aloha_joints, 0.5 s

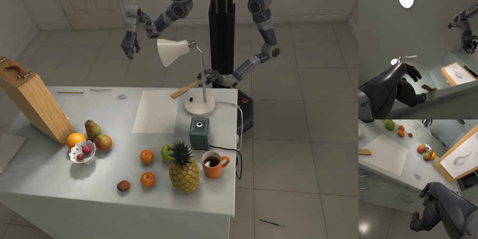R joints 103 54 -47 118 64 -102 2, 316 -469 1010, 0 0 -100, 97 -26 0, 27, tips 16 18 107, 16 76 108, 6 43 74, -10 40 66, -21 39 60. L joints 62 16 -119 75 19 60 -4, 403 -94 904, 66 -75 0, 0 0 -100, 40, tips 15 -19 124, 24 -74 125, 6 -74 125, -10 -41 65, -22 -40 58. Torso joints 552. Camera 1545 95 1955, -62 -19 -76, -15 98 -13
[1.080, 0.287, -2.085, 1.307, 0.328, 1.047, -0.066, 0.42, 0.015, -0.019, 0.124, 0.024, -0.074, 0.125, 0.006, -0.074, 0.125, -0.010, -0.041, 0.065, -0.022, -0.040, 0.058, 1.805, 0.940, -0.827, 2.059, 1.110, -1.786, 0.043, 0.28, 0.016, 0.018, 0.107, 0.016, 0.076, 0.108, 0.006, 0.043, 0.074, -0.010, 0.040, 0.066, -0.021, 0.039, 0.060, 0.552]

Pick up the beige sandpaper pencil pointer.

[1.134, 0.320, -2.169, 1.330, 0.366, 1.064, -0.091, 0.41, 0.015, -0.020, 0.124, 0.023, -0.074, 0.125, 0.006, -0.074, 0.125, -0.010, -0.040, 0.066, -0.021, -0.039, 0.060, 1.805, 0.940, -0.827, 2.059, 1.109, -1.786, 0.043, 0.28, 0.016, 0.018, 0.107, 0.016, 0.075, 0.108, 0.006, 0.043, 0.074, -0.010, 0.040, 0.066, -0.021, 0.039, 0.060, 0.552]
